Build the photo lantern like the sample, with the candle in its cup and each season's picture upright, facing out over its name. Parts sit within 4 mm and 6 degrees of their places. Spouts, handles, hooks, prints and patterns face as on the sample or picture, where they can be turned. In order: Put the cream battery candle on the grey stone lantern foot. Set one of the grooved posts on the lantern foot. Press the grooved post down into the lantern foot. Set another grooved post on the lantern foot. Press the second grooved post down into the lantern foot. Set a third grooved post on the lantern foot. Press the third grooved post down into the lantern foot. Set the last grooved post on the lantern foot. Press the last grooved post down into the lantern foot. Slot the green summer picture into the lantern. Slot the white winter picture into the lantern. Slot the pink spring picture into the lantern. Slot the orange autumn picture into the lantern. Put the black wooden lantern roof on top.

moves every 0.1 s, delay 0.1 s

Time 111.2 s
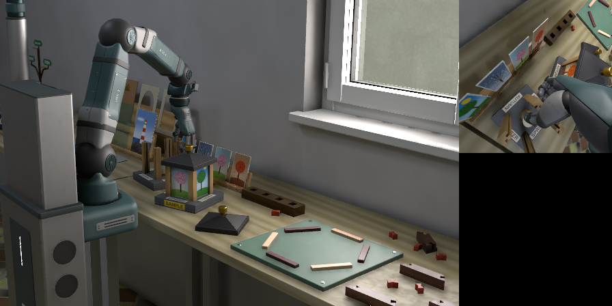C515 R455637804462580546550560437029t515531625i524574597m505577603e421544722

R492484517501500500500
R493500515
R496507510
R500509503
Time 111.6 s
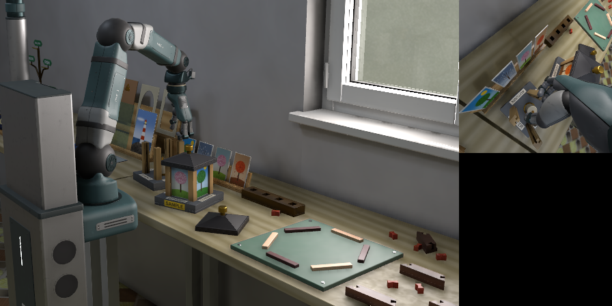C515 R452630810462580546550560438029t515531625i523574597m505577603e421544723

R501509499
R502510499
R502511500
R502511499
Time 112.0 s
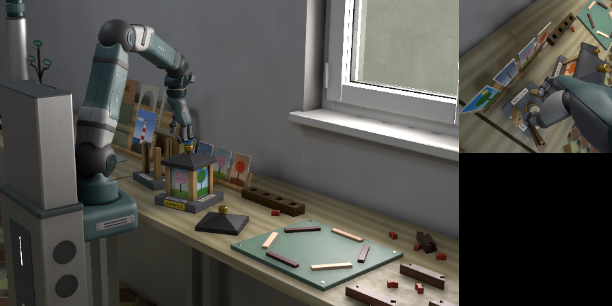C515 R452633810462580546550560438029t515531625i524574597m505576602e421545725

R502511499
R502513500
hold
R500510501
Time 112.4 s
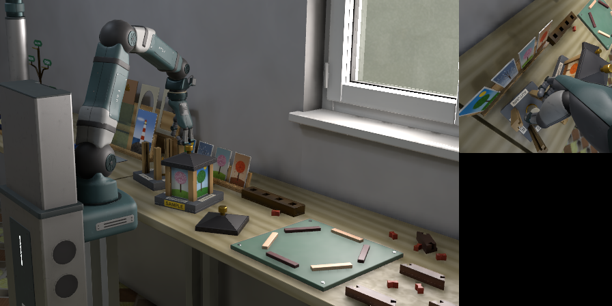C515 R453635810462580546550560437026t515531625i523574597m505569598e422545726

hold
hold
R497493503t528514496i499493501m500501506
R495479505t547531484m501501507
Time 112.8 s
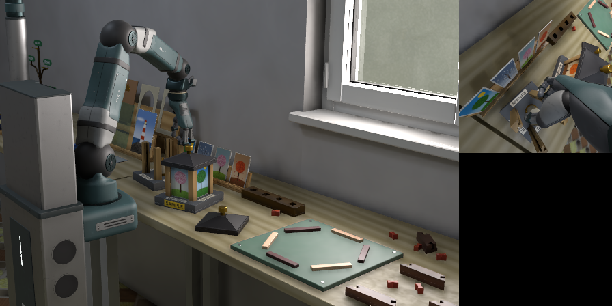C515 R453635810462580545549559437025t517532625i523574597m505570599e422545726

R497481503t546547468
R499491500t522551459m500499500
Rt504536469
Rt497518484
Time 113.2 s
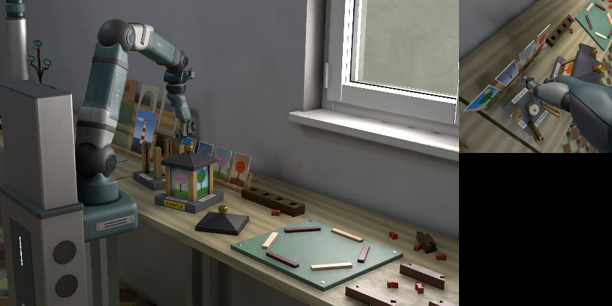C515 R452629811462580546550560437000t570584589i523567597m505570604e421545724

Rt500497503
Rt498488510
Rt508484508
Rt524468506
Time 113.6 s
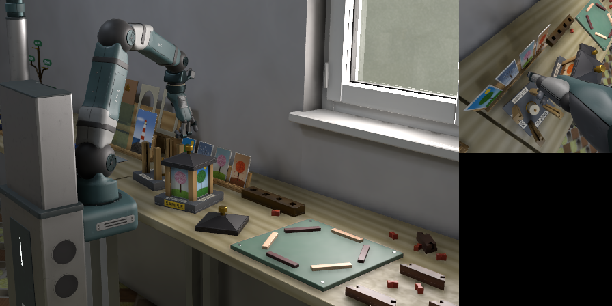C515 R452629811462580547550560438000t566585589i523567597m505570604e421544724

Rt528466502
R500500500500500500500t521467500
Rt509470503
Rt503469505
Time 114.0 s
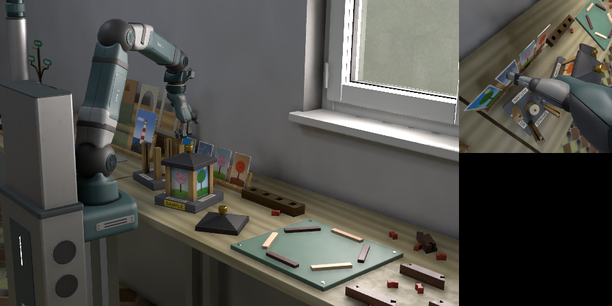C515 R452629811462580547550560438006t595547592i523567597m505570604e421544724

Rt500469503
Rt494470505
Rt491475505
Rt491477503
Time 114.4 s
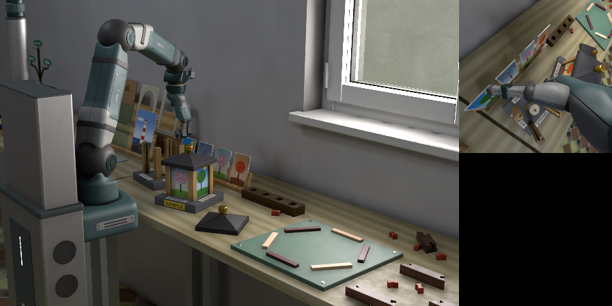C515 R452629811462580547550560438044t593510599i523567597m505570604e421544724

Rt490484504
R501500501500497500500t489490505
R503501509500485500500t486494508
R505503519500472500500t482496510
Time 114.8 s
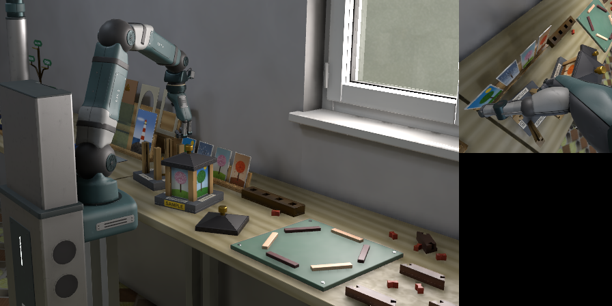C515 R452629812460580545553560440063t580491605i523567597m505570604e421545724

R506504524500464500500t480497510
R506503524500461500500t481498508
R507502524500461500500t482499506
R508503524500461500500t481499505
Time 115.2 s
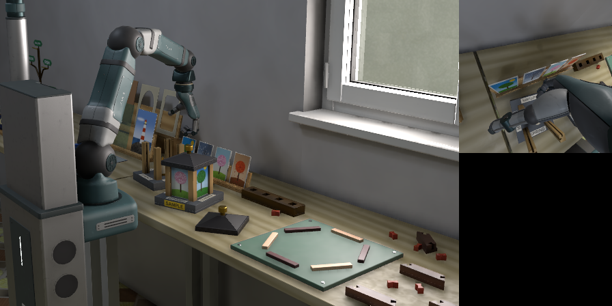C515 R454631821442580517576560476067t555487617i523567597m505570604e425550734

R508503524501461500500t480500504
R509503523501461500500t479500503
R509503523500461500500t479501502
R509504524500461500500t482501501
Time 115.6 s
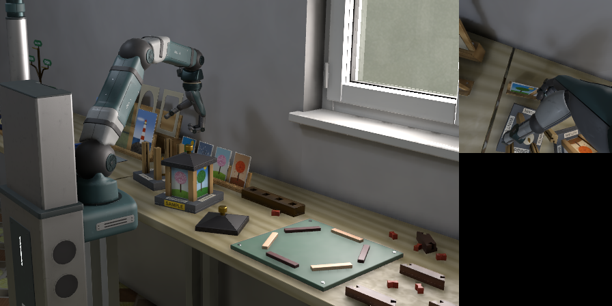C515 R457632830442579482576561523067t530486622i523567597m505570604e431560747

R508509520501464500500
R507513515501469500500
R504512508500480500500
R501510503500491500500
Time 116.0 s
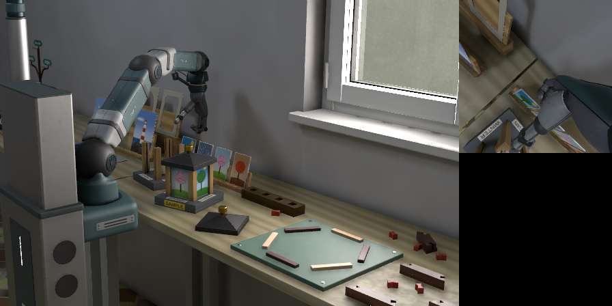C515 R461636837458579456556561557066t515487623i523567597m505570604e435573758

R500505500
hold
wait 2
Rt500511502
Rt499521502
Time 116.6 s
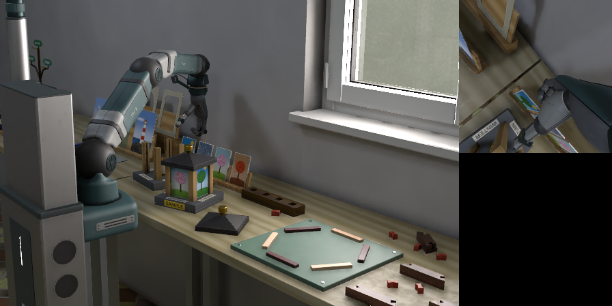C515 R461638837460579455553561559066t515487623i523567597m505570604e435575759

Rt499534502
Rt500539499
Rt501532498
Rt502524497
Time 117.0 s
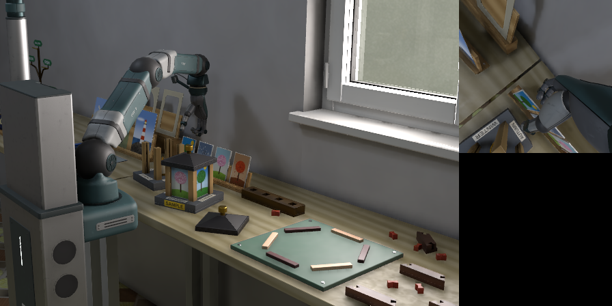C515 R461638837459579455553561559032t514521626i523567597m505570604e435575759

hold
hold
hold
R500513500
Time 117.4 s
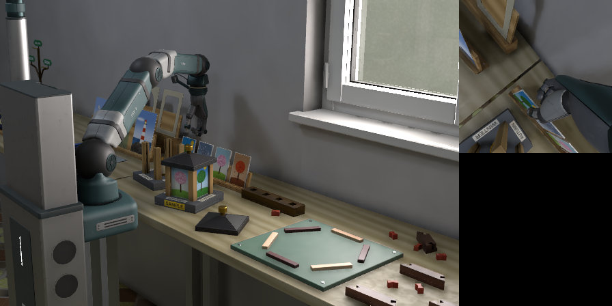C515 R461638837459579455553561559009t516544623i523567597m505570604e435575759

R499525499500499500500
R496525496
R493516493
R491508491
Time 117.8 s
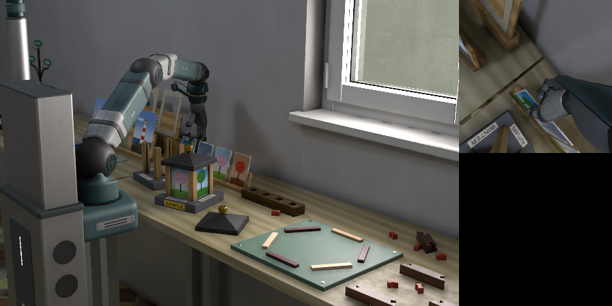C515 R461646836460579454553561559009t516545623i523567597m505570604e435575759

R490502491
R491500492
R493499494
R496500496
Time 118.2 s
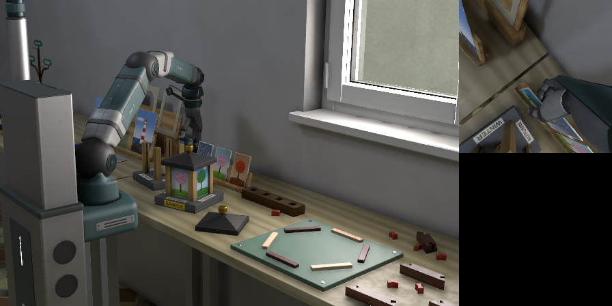C515 R457648833460579454553561559009t516545623i523567597m505570604e433570756

R499500499
hold
hold
Rt501507497
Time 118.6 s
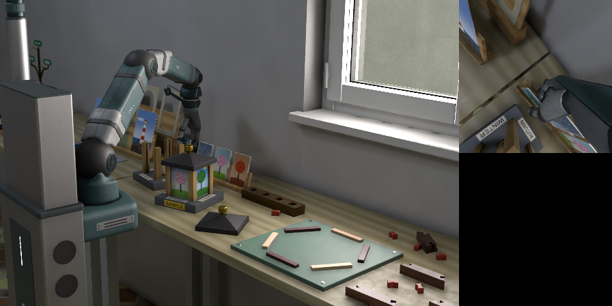C515 R456648832460579454553561559009t516545623i523567597m505570604e432569755

hold
Rt502507497
Rt502507497
Rt502507497
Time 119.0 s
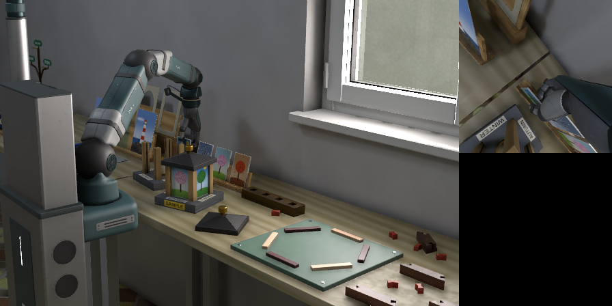C515 R456648832460579454553561559001t518552620i523567597m505570604e432569756

Rt501507496
Rt501505497
Rt501504497
Rt501506496
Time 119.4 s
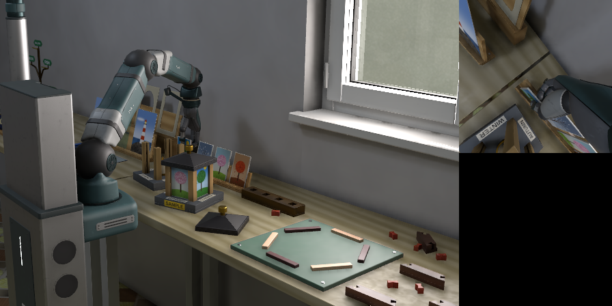C515 R456648832460579454553561559000t519558617i523567597m505570604e432569756

hold
hold
R500487499
R500472499t501505497
R501459497500497500500
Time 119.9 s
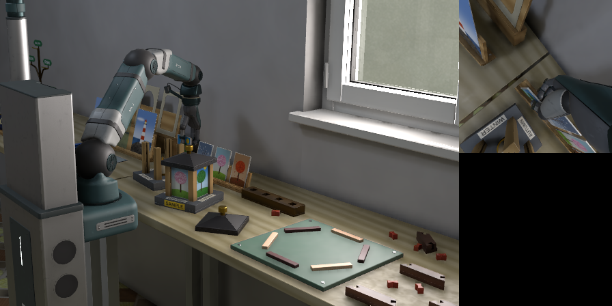C515 R456644832460579454553561559000t519559616i523568597m505570604e432568755

R502454494500492500500
R502455489500482500500
R503459484500473500500
R504465478500469500500
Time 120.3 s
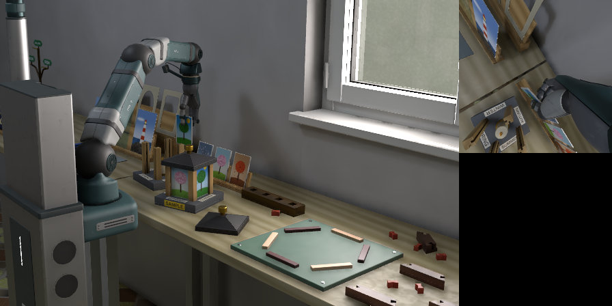C515 R457625828470580448540560569000t519559616i523568597m505570604e431564751

R504470472499468500500
R501476467499468500500
R498481465500468500500
R493487464500468500500
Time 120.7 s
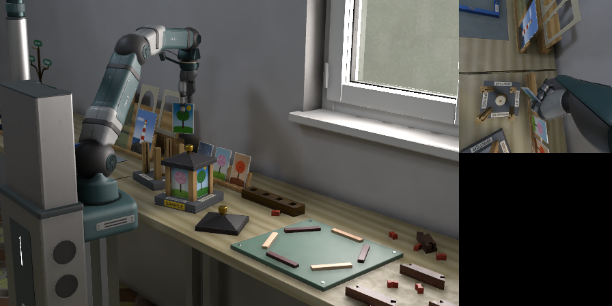C515 R459613815497580440504560580000t519559616i523568597m505570604e429556743

R489492463499467500500
R485496463499468500500
R484500465500469500500
R487506473500474500500
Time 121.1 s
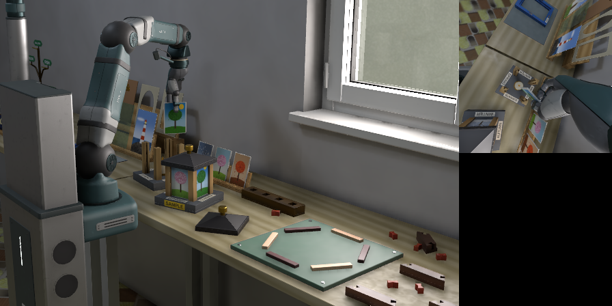C515 R455610799526580446466560572000t519559616i523568597m505570604e422546728

R491511482499481500500
R496512492499489500500
R498509497500495500500
hold
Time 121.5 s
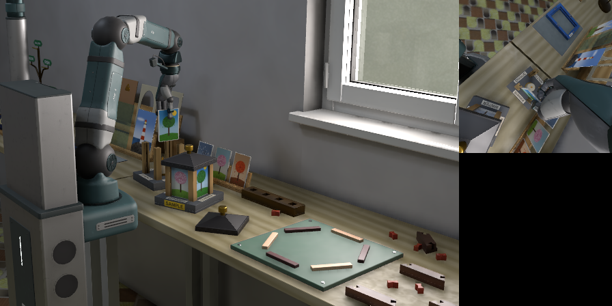C515 R452615793539580454449560562000t519559616i523568597m505570604e418542719

R500501500
hold
hold
R501503500500501500500
R501505499
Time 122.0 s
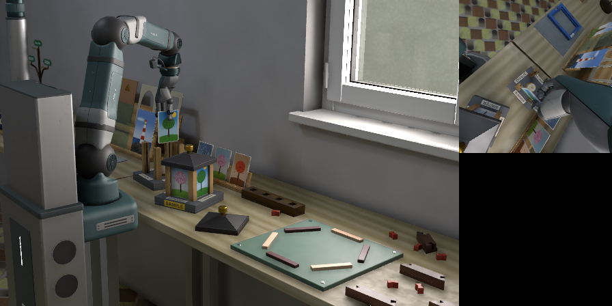C515 R452615793539580454449560561000t519559616i523568597m505570604e418542719

R501506499501501500500
R501506499
R500506499
R500506500
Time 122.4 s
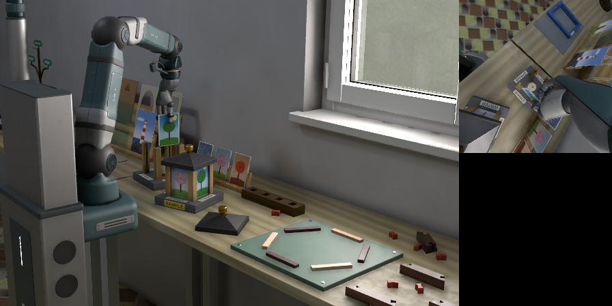C515 R453618792538580454450560562000t519559616i523568597m505570604e418542719

R500506500
R500506500
hold
hold
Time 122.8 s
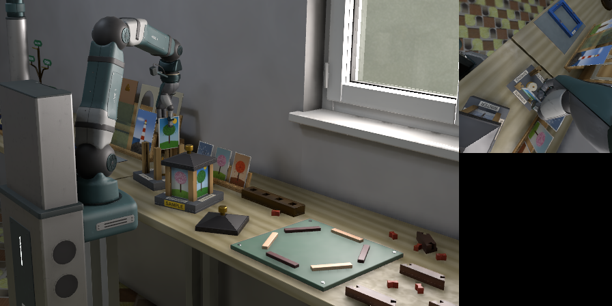C515 R453621792538580454450560562000t519559616i523568597m505570604e418543720

hold
R500510500
R500521500
R500525500
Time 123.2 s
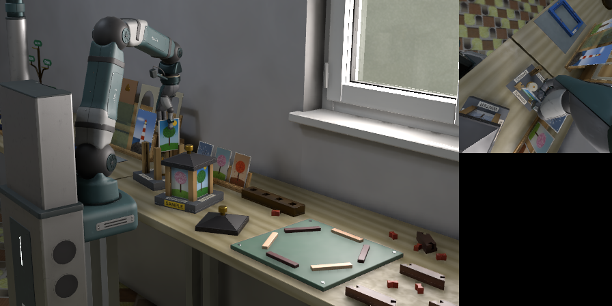C515 R453624792538580454450560562000t519559616i523568597m505570604e418543720

R500525500
R500525500
R500525500
R500523500
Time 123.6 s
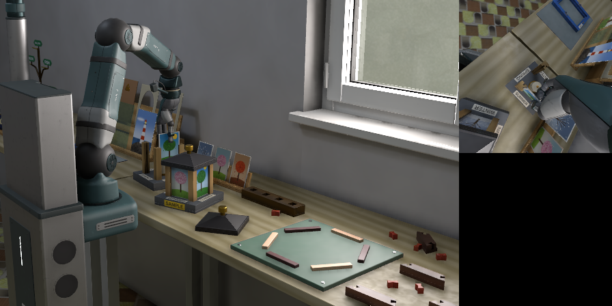C515 R453635792538580454450560562000t519559616i523568597m505570604e419544723

R500521500
R500517500
R500513500
R500509500
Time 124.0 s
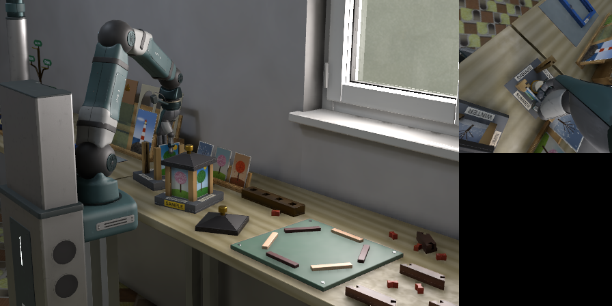C515 R453643792538580454450560562000t519559616i523568597m505570604e420545726

R500506500
R500503500
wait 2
Rt499493503
hold
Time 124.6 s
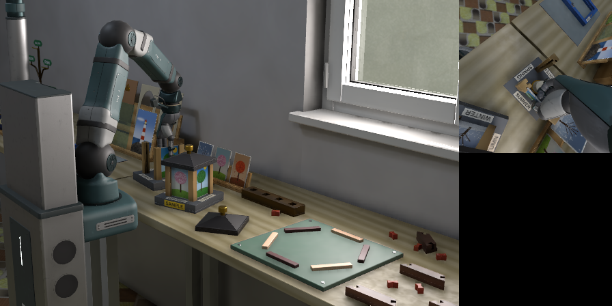C515 R453645793538580454450560563000t520559616i523568597m505570604e421546727

Rt498493503
R500500500t498493503
hold
Rt499496502
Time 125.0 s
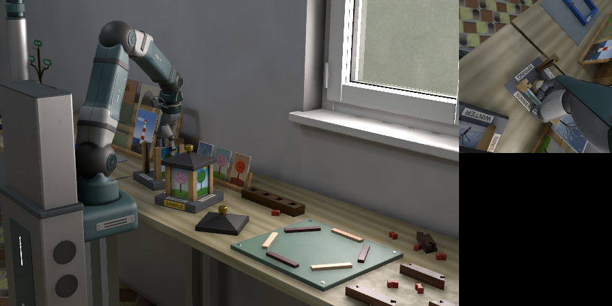C515 R453646792538580454450560562002t518551619i523567597m505570604e421546727

Rt499497502
Rt499497502
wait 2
R499487501
R499473503500501500500
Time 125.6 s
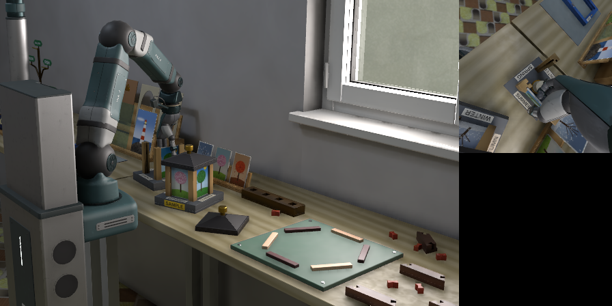C515 R453646792538580454450560562008t516545623i523567597m505570604e421546727

R503464505500507500500
R509462509500515500500
R518473515500525500500
R525489520499533501500
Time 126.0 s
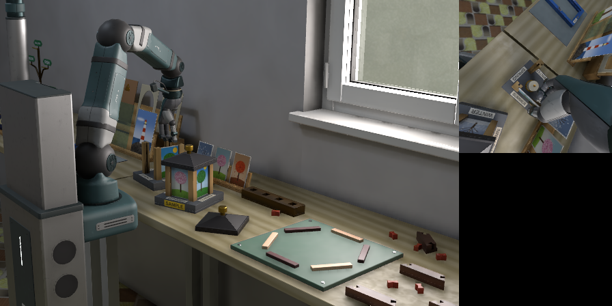C515 R454632795533580450457560568008t516545623i523567597m505570604e420545725

R528501524499537501500
R528505525500538500500
R527506524500538500500
R527506525500538500500
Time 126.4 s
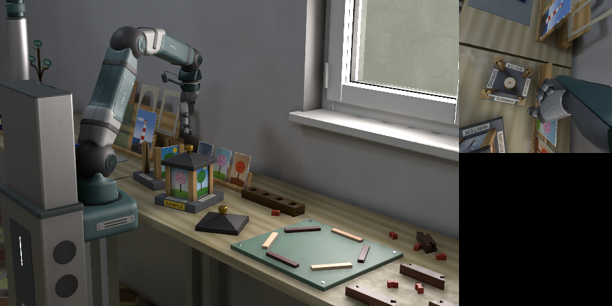C515 R464630804502580440497560580008t516545623i523567597m505570604e428551735

R527507526500537500500
R525507525501536500500
R520511519501531500500
R512514512500523500500
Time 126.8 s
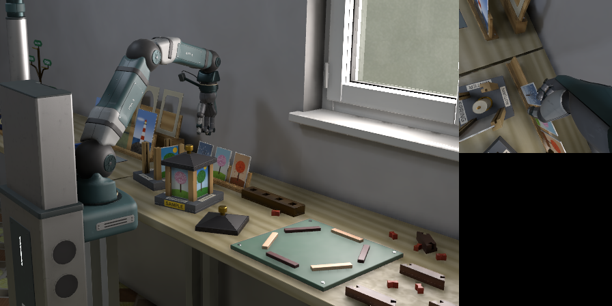C515 R474632816470580448540561569008t516545623i523567597m505570604e437561745

R505513507500513500500
R502509503501505500500
R501505500
R500501499
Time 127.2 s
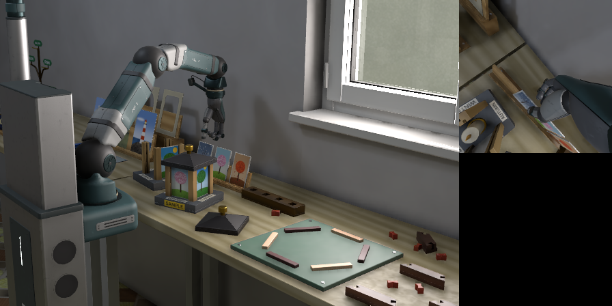C515 R477638820458580456555561558008t516545623i523567597m505570604e440565748

R500500500500500500500
hold
R500502500
R499513499
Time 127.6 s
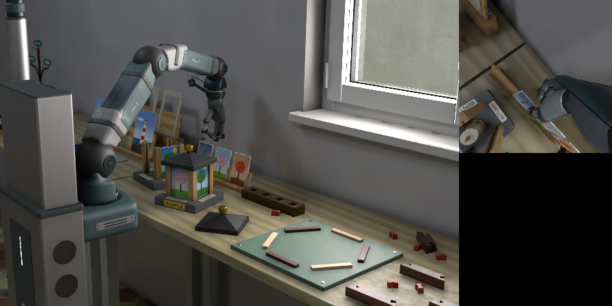C515 R477638820458580456555560558008t516545623i523567597m505570604e440565748

R498524497
R495524495
R492517493
R490508492
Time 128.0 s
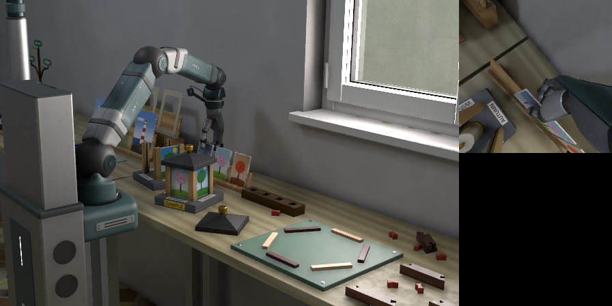C515 R475647818458580456555561558008t516545623i523567597m505570604e440565748

R490503492
R492500492
R493499493
hold
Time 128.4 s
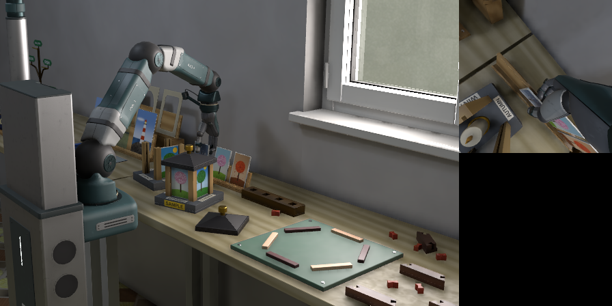C515 R472648815459580456555560558008t516545623i523567597m505570604e438562746

R498500499
hold
hold
Rt502507497
hold
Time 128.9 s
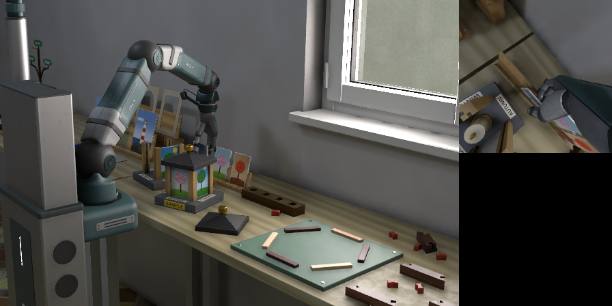C515 R471648814459580456555560558007t516547622i523567597m505570604e437561745

Rt502507497
Rt501507497
Rt501507497
Rt501507496
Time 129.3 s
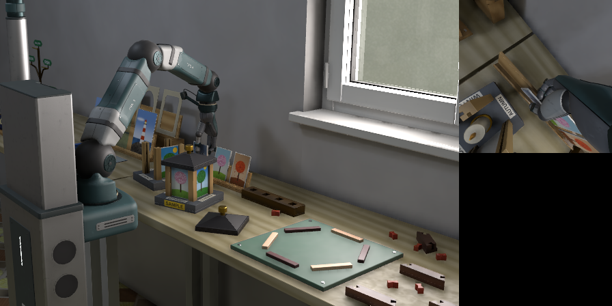C515 R471648814459580456555560558000t518555619i523567597m505570604e437561745

hold
Rt501504497
Rt501505497
Rt502506496
Rt502505497
hold
R500498500
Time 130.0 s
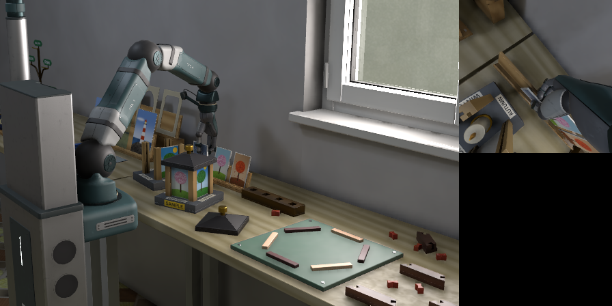C515 R471648814459580456555560558000t520559616i523568597m505570604e437561745

R501486500
R500472500
R498459499
R495452499500502500500
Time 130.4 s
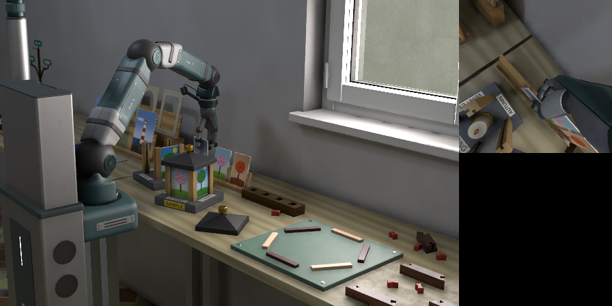C515 R471642814459580456555560558000t520559616i523568597m505570604e436559744

R490457499500513500500
R486465499500525500500
R483472499500531500500
R480477499500532500500
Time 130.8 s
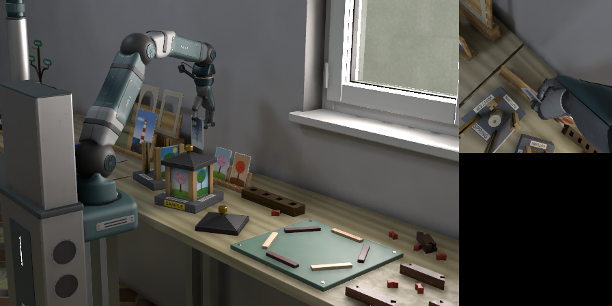C515 R466624814451580465565560547000t520559616i523568597m505570604e432554738

R477482499500533500500
R474485499500533500500
R473488498500533500500
R472491499500533500500
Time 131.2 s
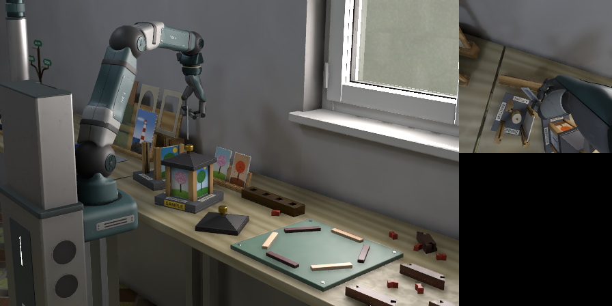C515 R456616815441580493579560510000t520559616i523568597m505570604e426549732

R472494499500533500500
R472495499500533500500
R472495498499533501500
R473496498499533501500
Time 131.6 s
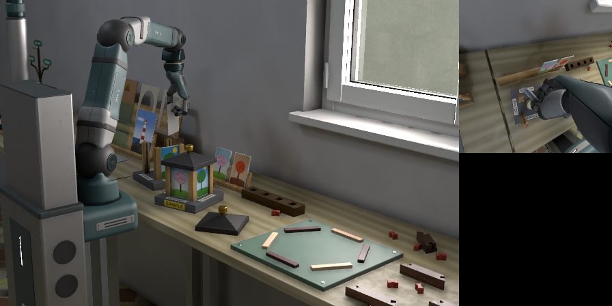C515 R444613815444580523575560471000t520559616i523568597m505570604e419544725

R476501499500530500500
R481507499500525500500
R490509500500516500500
R497508501500508500500
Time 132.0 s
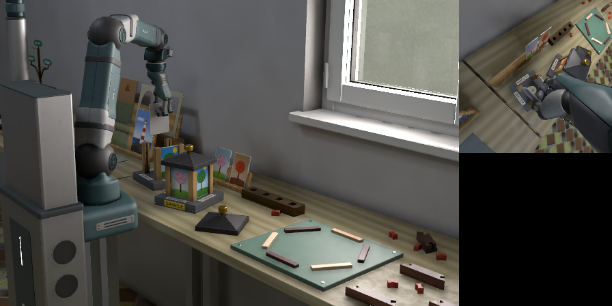C515 R434613815459580545555560442000t520559616i523568597m505570604e415543721

R500505500
hold
R500500500
hold
R500500500
R500502500499500500500
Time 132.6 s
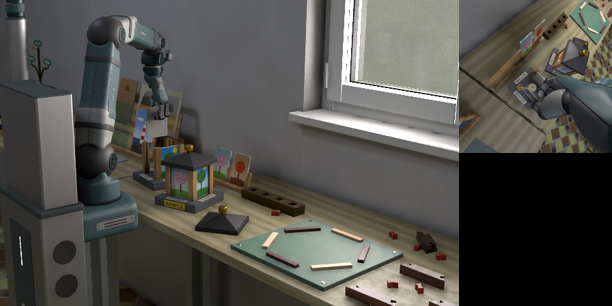C515 R433615816462580547550560438000t520559616i523568597m505570604e415543721

R499505500
R499506501499500500500
R499506501499500500500
R500506500
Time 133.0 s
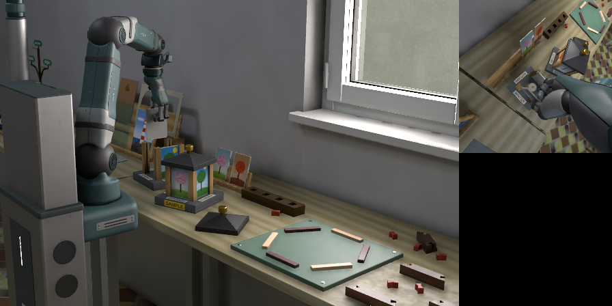C515 R433617816462580546550560437000t520559616i523568597m505570604e415543722

R500506500
R500506499
R500506499
R500503500
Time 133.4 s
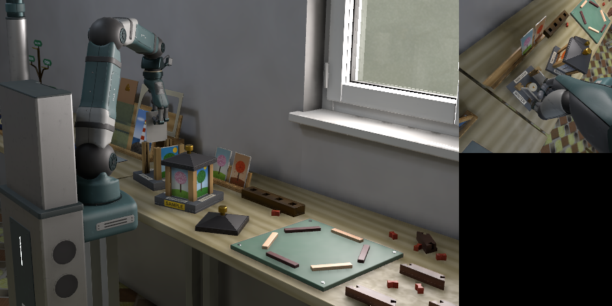C515 R433620816462580546550560437000t520559616i523568597m505570604e415543723

hold
hold
hold
R500510500
